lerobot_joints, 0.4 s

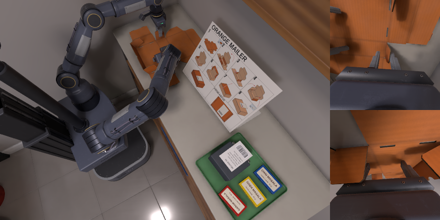R joints 1 52 35 76 -14 47 -55, 561 71 18, 9 64 -77, -99 14 0, 91. L joints -10 50 -6 44 -15 88 -1, 625 201 60, 0 0 -100, 13 99 0, 29. Torso joints 375. Base. Camera 240 -570 865, 17 37 -91, 84 -53 -6
{"right_j1.pos": 1.4, "right_j2.pos": 51.6, "right_j3.pos": 35.0, "right_j4.pos": 76.2, "right_j5.pos": -14.0, "right_j6.pos": 46.6, "right_j7.pos": -55.3, "right_grip.pos": 83, "left_j1.pos": -9.6, "left_j2.pos": 50.1, "left_j3.pos": -6.3, "left_j4.pos": 44.2, "left_j5.pos": -15.2, "left_j6.pos": 88.0, "left_j7.pos": -1.0, "left_grip.pos": 26, "t1.pos": 374.9, "forward.pos": 0.0, "left.pos": 0.0, "turn_left.pos": 0.0}

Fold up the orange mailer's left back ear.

{"right_j1.pos": 0.7, "right_j2.pos": 53.0, "right_j3.pos": 33.5, "right_j4.pos": 76.8, "right_j5.pos": -15.3, "right_j6.pos": 45.2, "right_j7.pos": -54.9, "right_grip.pos": 83, "left_j1.pos": -11.9, "left_j2.pos": 50.7, "left_j3.pos": -6.1, "left_j4.pos": 46.3, "left_j5.pos": -15.0, "left_j6.pos": 86.4, "left_j7.pos": 2.1, "left_grip.pos": 26, "t1.pos": 373.5, "forward.pos": 0.0, "left.pos": -0.1, "turn_left.pos": 0.0}
